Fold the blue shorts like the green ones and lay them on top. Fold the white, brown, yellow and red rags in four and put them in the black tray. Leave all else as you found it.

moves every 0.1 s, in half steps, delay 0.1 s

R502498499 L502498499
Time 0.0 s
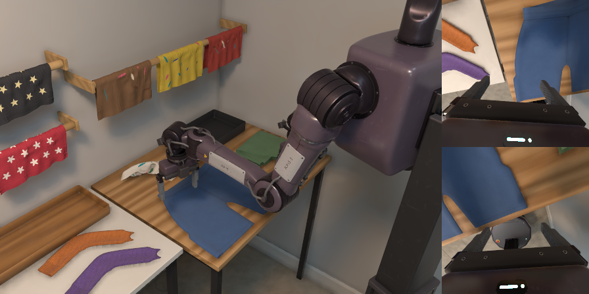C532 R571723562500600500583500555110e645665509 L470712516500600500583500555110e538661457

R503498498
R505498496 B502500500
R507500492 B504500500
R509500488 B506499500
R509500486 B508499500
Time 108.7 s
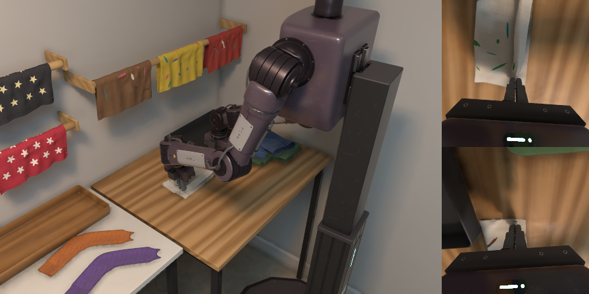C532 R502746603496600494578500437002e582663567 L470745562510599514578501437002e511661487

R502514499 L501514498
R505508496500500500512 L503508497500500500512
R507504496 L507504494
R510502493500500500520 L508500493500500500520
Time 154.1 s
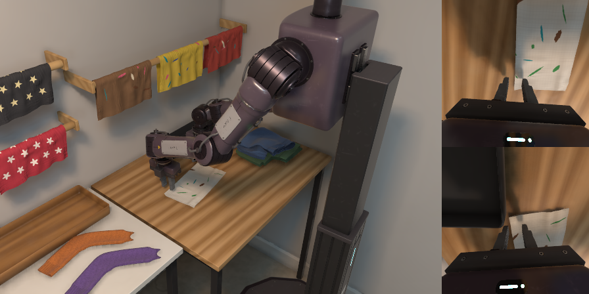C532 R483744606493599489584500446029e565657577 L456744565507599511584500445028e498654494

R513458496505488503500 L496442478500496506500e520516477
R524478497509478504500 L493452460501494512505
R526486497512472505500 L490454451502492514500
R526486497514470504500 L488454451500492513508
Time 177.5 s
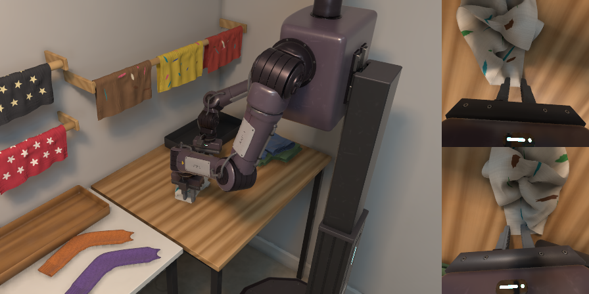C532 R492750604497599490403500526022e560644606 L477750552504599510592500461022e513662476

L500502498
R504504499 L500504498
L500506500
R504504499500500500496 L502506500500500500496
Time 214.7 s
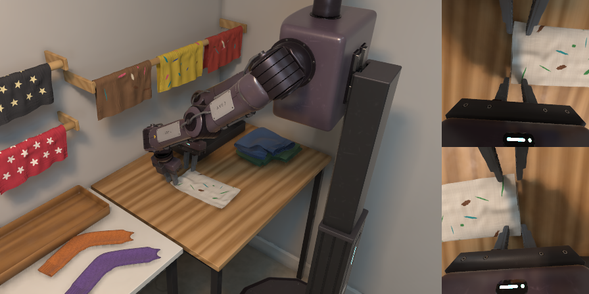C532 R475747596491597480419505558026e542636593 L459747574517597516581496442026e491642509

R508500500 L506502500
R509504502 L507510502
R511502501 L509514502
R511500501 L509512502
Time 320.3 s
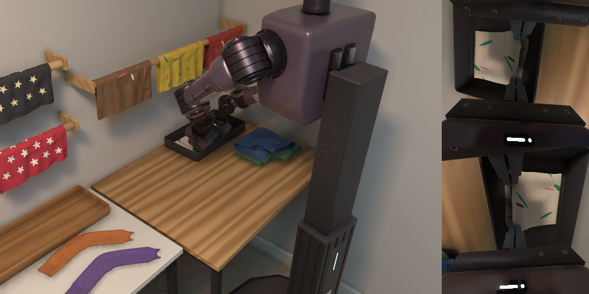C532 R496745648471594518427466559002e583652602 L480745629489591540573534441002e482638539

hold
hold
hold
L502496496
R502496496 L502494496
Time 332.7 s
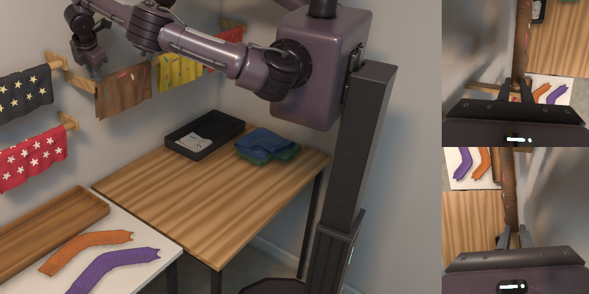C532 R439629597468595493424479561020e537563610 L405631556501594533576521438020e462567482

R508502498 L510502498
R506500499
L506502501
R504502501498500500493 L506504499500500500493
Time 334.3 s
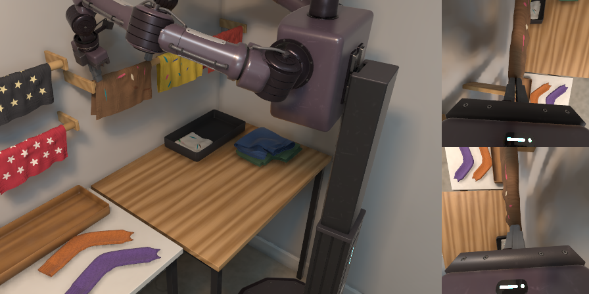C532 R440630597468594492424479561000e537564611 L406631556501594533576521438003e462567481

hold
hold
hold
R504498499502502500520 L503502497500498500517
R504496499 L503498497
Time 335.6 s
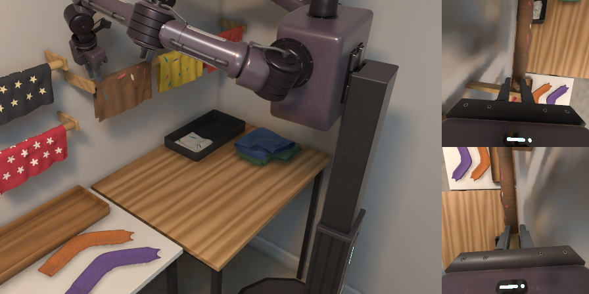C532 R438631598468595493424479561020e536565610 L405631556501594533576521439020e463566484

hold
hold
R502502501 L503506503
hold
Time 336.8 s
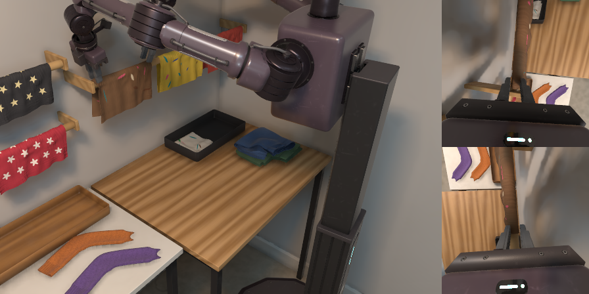C532 R438631598468595493424479562020e535565609 L405631556501594533576521439020e463566485

hold
hold
hold
hold
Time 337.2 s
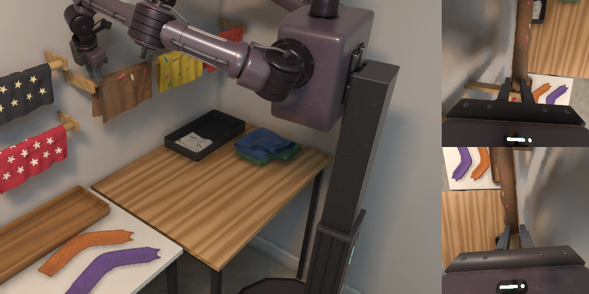C532 R438631598468595493424479562020e535565609 L405631556501595533576520439021e463566485

L500504502
hold
hold
hold
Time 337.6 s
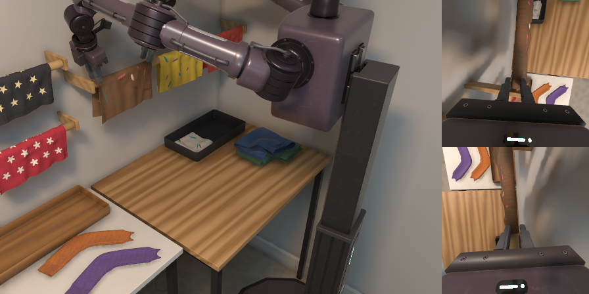C532 R438631598468595493424479562020e535565609 L405631556501595533576520439020e463566485

hold
hold
hold
hold
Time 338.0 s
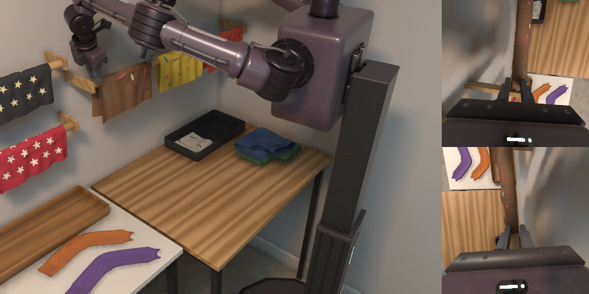C532 R438631598468595493424479562020e535565609 L405631556501595533576520439020e463566485

hold
hold
hold
hold
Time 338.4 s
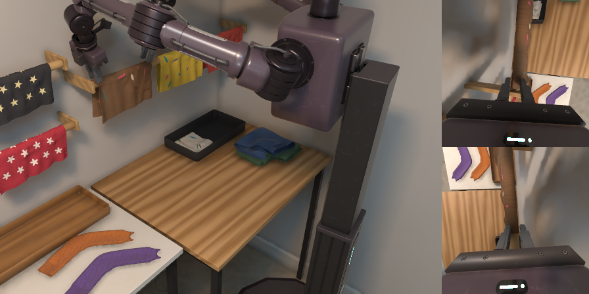C532 R438631598468595493424479562020e535565609 L405631556501594533576520439020e463566485

hold
hold
hold
hold
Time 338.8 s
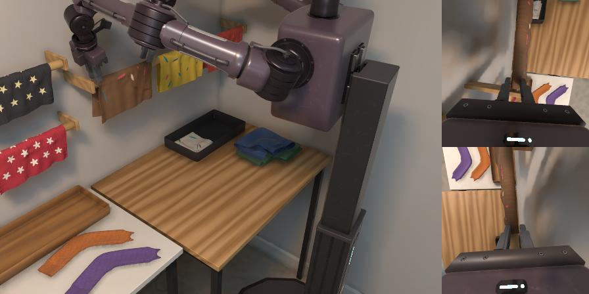C532 R438631598468595493424479562020e535565609 L405631556501595533576520439020e463566485

hold
hold
hold
hold
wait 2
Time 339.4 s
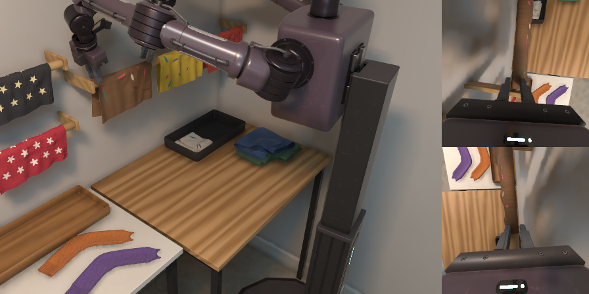C532 R438631598468595493424479562020e535565609 L405631556501595533576520439020e463566485

hold
hold
hold
hold
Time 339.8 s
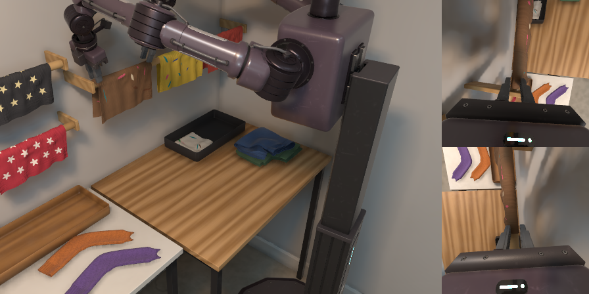C532 R438631598468595493424479562020e535565609 L405631556501595533576521439020e463566485

hold
hold
hold
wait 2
R504504501 L504506501
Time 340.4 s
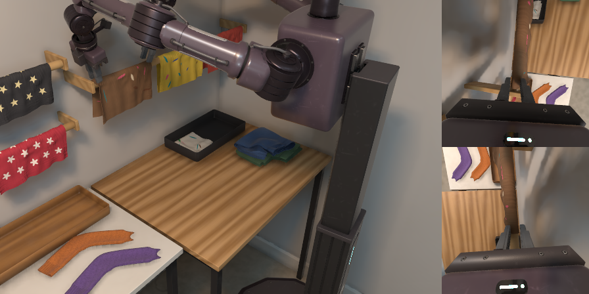C532 R438631598468595493424479562020e535565609 L405631556501595533576520439020e463566485

R506506499 L506508499
R508510498 L508512498
R508510498 L508512498
L504508499
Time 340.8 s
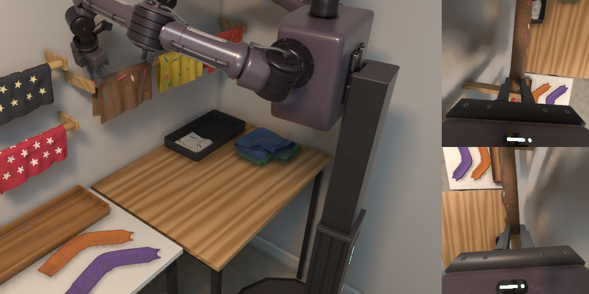C532 R439632597468595493424479561020e536565610 L406632556501594533576521439021e462566483

hold
R502504501500500500490 L504508499500500500490
R502504501500500500490 L504508499500500500490
R502502501500500500490 L504508499498500500490
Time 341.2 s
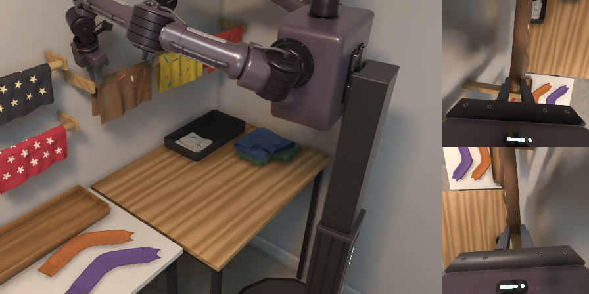C532 R439632597468595493424479562021e536565611 L406632556500594533576522439021e462566482

hold
hold
hold
R500510502500500500495 L502514501500500498494
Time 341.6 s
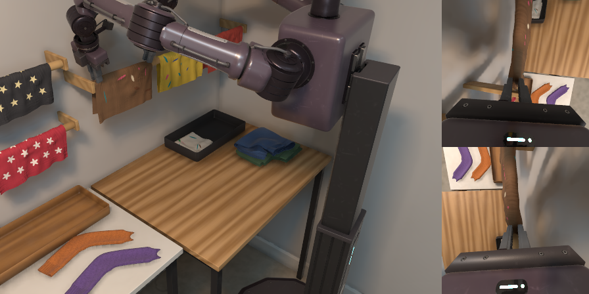C532 R439631597468594493424479562011e536565611 L406631556499594533576522439012e462566482

R502508501500500500495 L502512500500500498494
R502506501500500500494 L502512500498500499494
L504510499
R502506501500500498500
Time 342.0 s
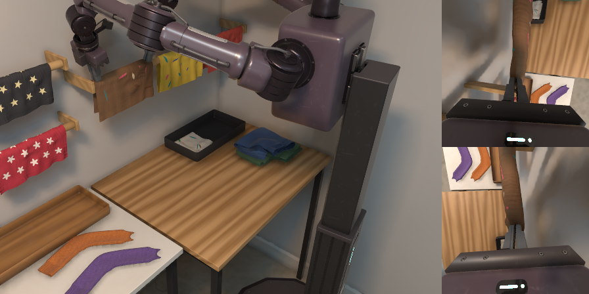C532 R439631597467594493424478562003e536565611 L406631556499594534576522439004e462566482

L504512499
hold
hold
hold
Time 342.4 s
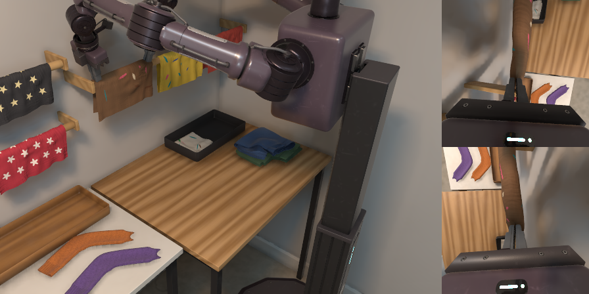C532 R439631597468594493424479562003e536565611 L406631556500594533576522439004e462566482

hold
hold
hold
hold
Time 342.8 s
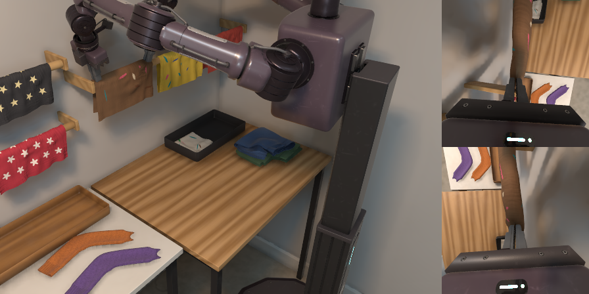C532 R439631597468594493424479562003e536565611 L406631556500594533576522439004e462566482

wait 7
R502502501 L506508499
R504500501 L506506499
R504496499 L506502499
R506488499 L509494496
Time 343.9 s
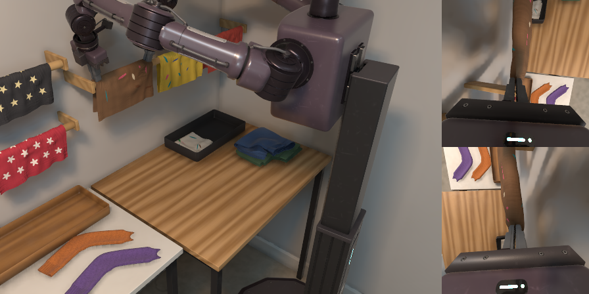C532 R439631597468595493424479562003e536565611 L406631556500594533576522439003e462566482

R509478496500500502500 L513482495
R515468492503500503500 L518470490502500501500
R532460480508498508500 L536462479508502506500e507480441
R552458467512498516500 L551462465511500514500e510484401
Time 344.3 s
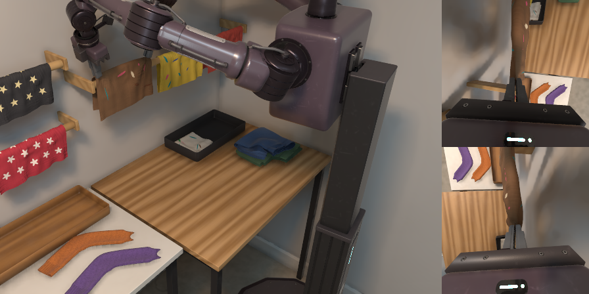C532 R440626596467594494424477561002e538562611 L407627554499594534576523439003e463564479

R561474463512498516500 L561474461511498514500
R561494463511496512500 L563490463509496512500
R558510468510496508500 L560508468507494511500
R557518472508496506500e525498521 L559518470506492509500
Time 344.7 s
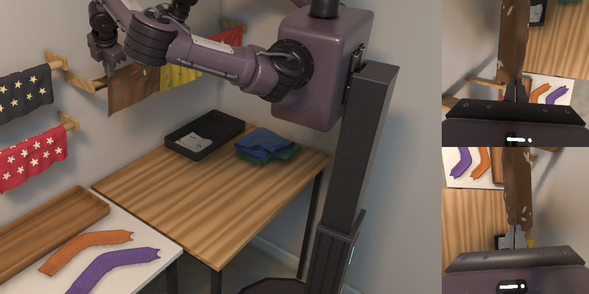C532 R453622587457590502426463556002e548559620 L420622545488590541574535443003e465564455

R556524475507494504500 L561524469506492507500
R552526478510492506500 L565524469506494509500
R541526480510492506500 L563524469506492509500
R526526488507490504500 L559526470506490507500
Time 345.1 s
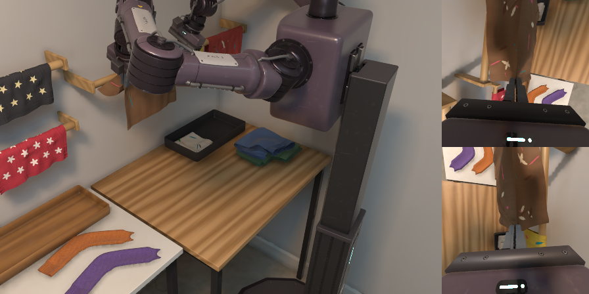C532 R464627582452588506426456550002e553559625 L433628539480587545575543450003e470571438

R513532495505484503500 L553532473503484503500
R504540499504480499500 L550540478500478500500
R499548502503478497500 L549548480498474499500
R498552500503476497500 L549552480497474497500
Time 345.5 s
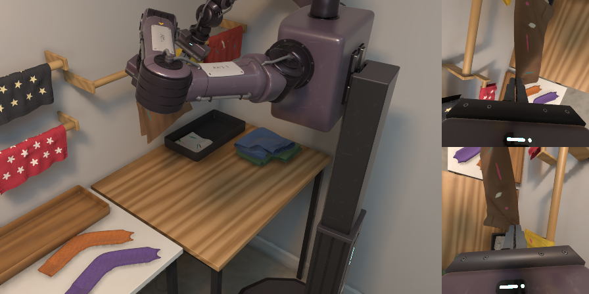C532 R466635580451587504420453538002e554563627 L444636532471586543580546462003e474576430

R500556498503476497500e493524506 L547556481497474497500
R499558494503476497500e493524506 L546560479498474499500
R498562492504476499500e488530503 L546564479498474500500
R496566493502476500500e488534503 L543566482500474498500
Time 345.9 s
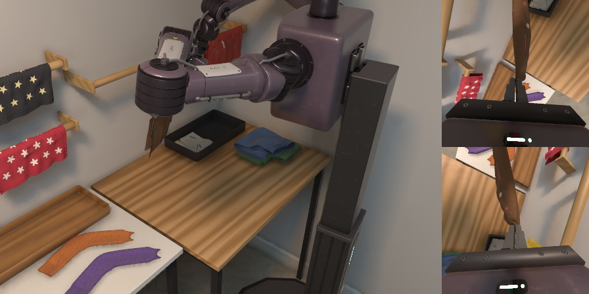C532 R465648580453588497414455522002e553568628 L454649528465587535587544478003e473579430

R495566495501476498500e485532499 L540566487500474498500
R495566495503476497500 L537564489498474499500
R495564495504476499500 L535564492498474499500e465500563
R495562495503476497500 L532562495500474498500
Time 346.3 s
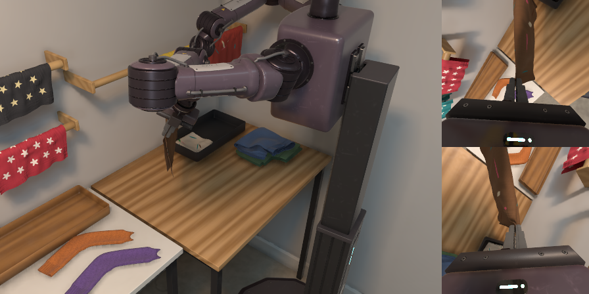C532 R463663578456589490410456504002e550575628 L462664525460588526590543496003e468580438

R494558493505476495500 L528558498501474496500
R493558489504476493500 L530558497500474492500
R489556488506476492500 L528556498502476489500
R488556491506476492500e461522466 L526558498502476489500
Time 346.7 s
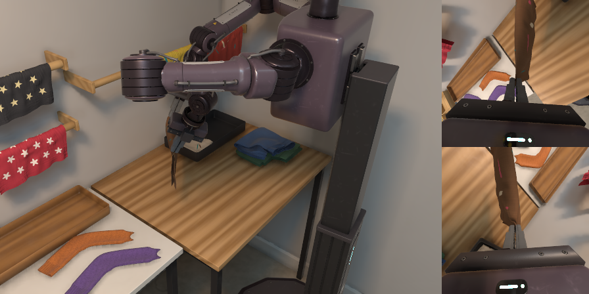C532 R461677576462592486409461486002e544581625 L468678524459589518591539514003e461583452

R483556490506478492500e457524459 L524558498502474489500
R481558488506478492500e456530453 L525558500502474489500
R481558488506476492500e457534446 L523556503504476491495
R479556488506476490500e457536440 L523556503504476491500
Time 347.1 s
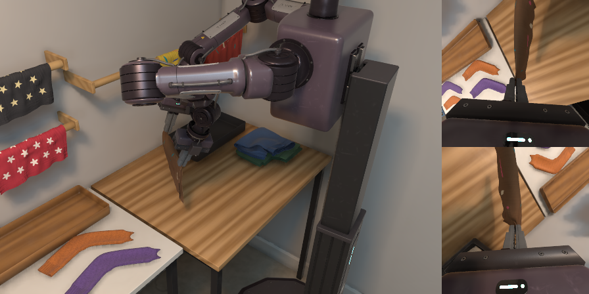C532 R456690574471594484411468467002e536587617 L473691524464592512589531532003e459591462

R476556487506478490500e457540432 L522556505502474489500
R476556487506478492500e460544427 L520556506502476489500
R476550487505478495500e469550429 L518552508502478491500
R481542488505482495500e478554431 L516544507502482491500
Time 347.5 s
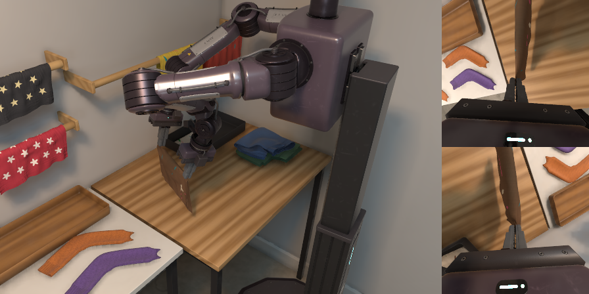C532 R450703571481597484417476450002e527595603 L476704525469595508584524549002e459599468

R488532493503488495500e484546438 L512532507501486494500
R493522496503492497500e492536448 L507520504501490496500
R498508499502496500500 L505508503
L504502501500498500500
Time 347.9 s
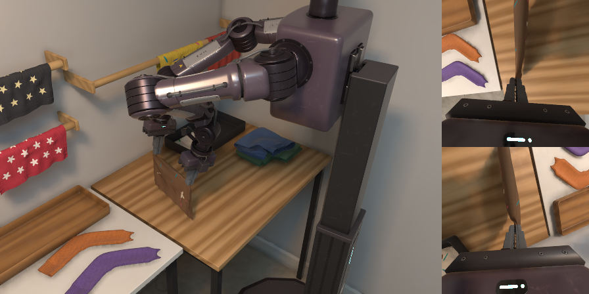C532 R446710569486598485421480443002e523604591 L478711526472596506580519557002e459604471

hold
hold
hold
hold
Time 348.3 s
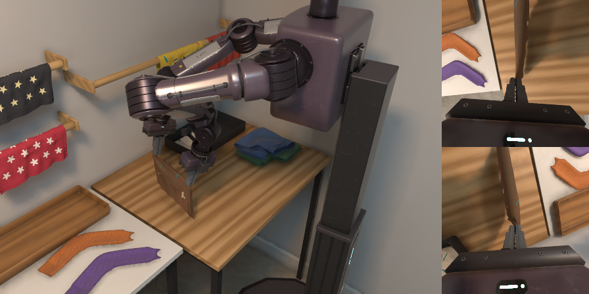C532 R446710569486598485421480443002e523605590 L478711526472596505579520558002e459605471

R506498501 L502496500
R507498503 L500494498
hold
hold
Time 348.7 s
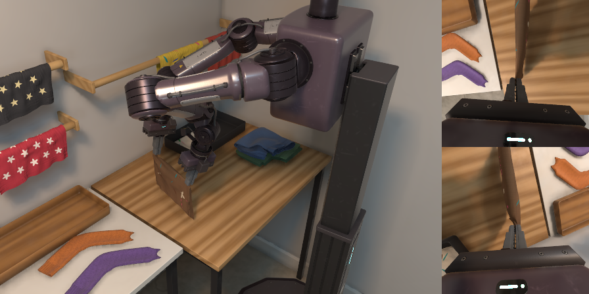C532 R446710570486598485421480443002e523605590 L477710526472596505579520558002e459604471

hold
hold
hold
hold
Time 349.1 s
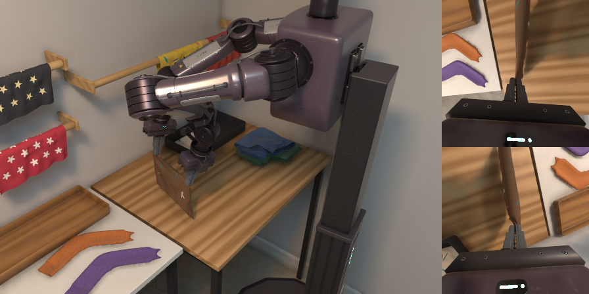C532 R446710570486598485421480443002e523605590 L478710526472596505579520558002e459604470

hold
hold
hold
hold
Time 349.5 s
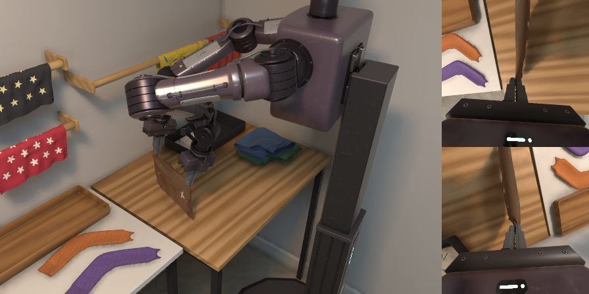C532 R446710570486598485421480443002e523605590 L478710526472596505579520558002e459604470

hold
hold
R511508504 L510508506
R519520510e510522506 L517520512
R528532516500498502500 L527532518500500502500
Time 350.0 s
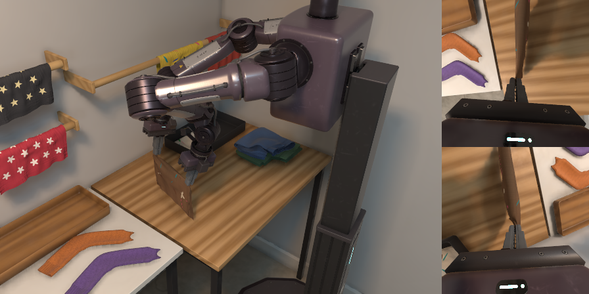C532 R447711570486598485421480443002e523605591 L478711526472596505579520558002e459605471

R534540523 L534540523499500502500
R536544522499500502500 L535542525499500502500
R536542524 L535542525499500502500
R538542524499500502500 L536542524499500502500e524554531
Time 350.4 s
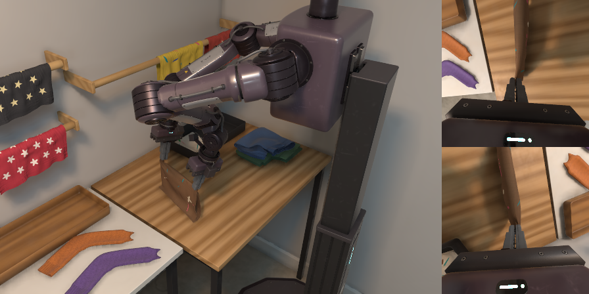C532 R453720574485598485421478442002e526610597 L484720531471596505579521558002e462613480

R538542524 L536540524
R536540524499500502500 L536540522500500502500
R536538524 L536540524499500504500
R537542526499500502500 L536542524
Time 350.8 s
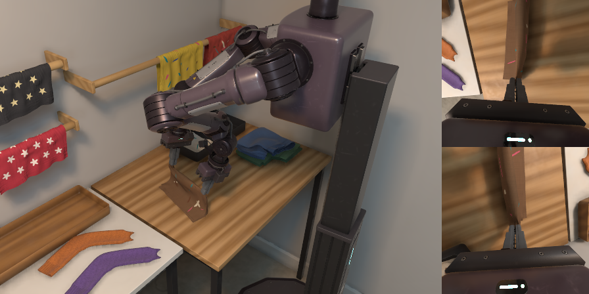C532 R460729579483597484422477442002e531614603 L492729536470595504579523557002e467623488

R537542526497500505500 L537542526499500502500
R539544526497500505500 L536544524497500505500e540534546
R536544524497500505500 L536544524497500505500
R536540524497500505500e530536514 L536540524497500505500e545542526
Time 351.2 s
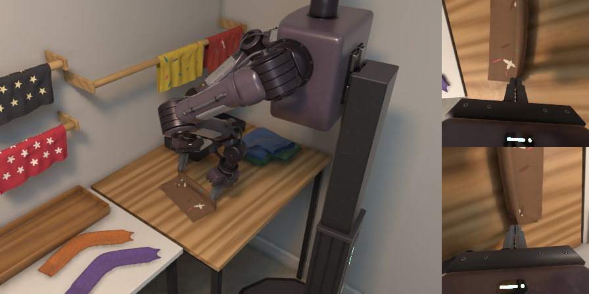C532 R468739585481596482422474443002e536620608 L499739542467594502578526557002e475632497

R537532526497500505500 L536532524e547542518
R537520526495500505500 L536522522497500505500
R534512523496500507500 L534512523496500507500
R529506518497500505500 L529504518496500507500
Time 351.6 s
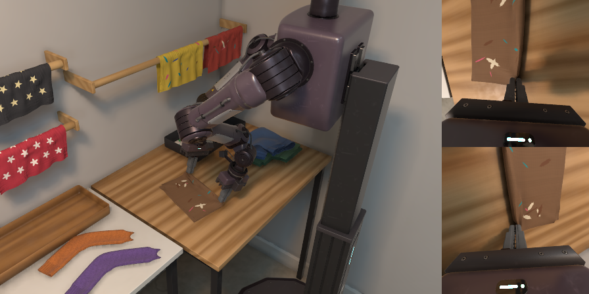C532 R476747591477595479423469444002e543625613 L507747548464593500577530556002e486641503

R521500512497500505500 L519500512
R509498504 L509500504
hold
hold
